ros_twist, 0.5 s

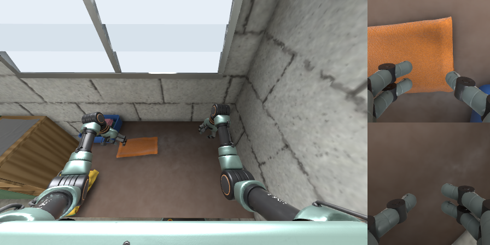R 578 -137 118, 10 17 -98, 70 69 19, 29, tips 0 -24 146, 12 23 147, -12 23 147. L 533 413 80, 2 -14 -99, 4 99 -14, 40, tips 0 29 146, 12 -28 147, -12 -28 147. Base. Head 0 50. Camera 131 1 768, 64 0 -77, 0 -100 0

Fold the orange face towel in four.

right_twist: {linear: {x: 0.000, y: 0.001, z: 0.000}, angular: {x: 0.00, y: 0.00, z: 0.00}}
right_gripper: {position: 0.030}
right_thumb: {thumb_x: 0.000, thumb_y: 0.000, thumb_z: 0.000}
right_index: {index_x: 0.000, index_y: 0.000, index_z: 0.000}
right_middle: {middle_x: 0.000, middle_y: 0.000, middle_z: 0.000}
left_twist: {linear: {x: -0.012, y: 0.039, z: -0.010}, angular: {x: -0.03, y: 0.05, z: 0.23}}
left_gripper: {position: 0.040}
left_thumb: {thumb_x: 0.000, thumb_y: 0.000, thumb_z: 0.000}
left_index: {index_x: 0.000, index_y: 0.000, index_z: 0.000}
left_middle: {middle_x: 0.000, middle_y: 0.000, middle_z: 0.000}
cmd_vel: {linear: {x: 0.000, y: 0.000}, angular: {z: 0.000}}
head: {pan: 0.00, tilt: 0.00}
